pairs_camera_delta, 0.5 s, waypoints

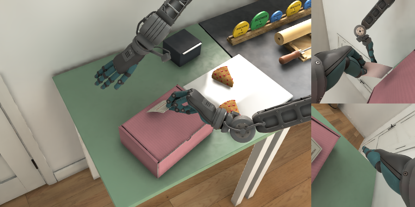R -94 -93 1158, -3 37 93, -90 40 -19, 28, tips 55 104 75, 26 141 100, 5 153 102, -17 145 97. L 48 6 1041, -86 16 49, 36 86 36, 0, tips 15 -40 123, 24 -52 125, 7 -52 124, -10 -43 56. Base. Camera 1009, -1 -62 -79

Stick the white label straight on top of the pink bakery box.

R: position x=+100 y=+73 z=-20 rotation rx=-10.7 ry=-3.9 rz=+1.1 grip=-1 thumb thumb_x=+0 thumb_y=+0 thumb_z=+0 index index_x=+1 index_y=+3 index_z=-3 middle middle_x=+0 middle_y=+0 middle_z=+0 ring ring_x=+0 ring_y=+0 ring_z=+0 | L: position x=+15 y=+33 z=+18 rotation rx=+0.0 ry=+0.0 rz=-0.1 thumb thumb_x=+1 thumb_y=-8 thumb_z=-3 index index_x=-1 index_y=+5 index_z=-2 middle middle_x=-1 middle_y=+5 middle_z=-3 ring ring_x=+0 ring_y=+1 ring_z=+1 | base forward=+0 left=+0 turn_left=+0.0
